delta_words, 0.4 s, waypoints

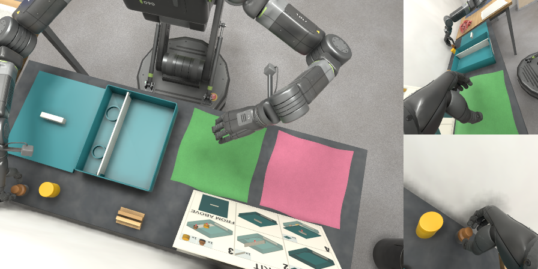R -572 926 72, -4 99 -17, -26 -17 -95, 33, tips 15 22 124, 21 71 125, 4 70 125, -12 71 122, -27 74 110. L 96 830 240, 0 100 0, 99 0 13, 70, tips 15 -4 125, 21 -89 126, 4 -89 125, -13 -90 121, -27 -92 108. Base. Camera 982, 0 97 25, 100 0 0

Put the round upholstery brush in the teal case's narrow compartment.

R left 1 down 10 near 4 tipaway 0 close 27t500506500i500491500m500493500r500489500l500489500 L right 0 tipaway 0 open 1t500501500i500500500m500500500r500501500l499500500
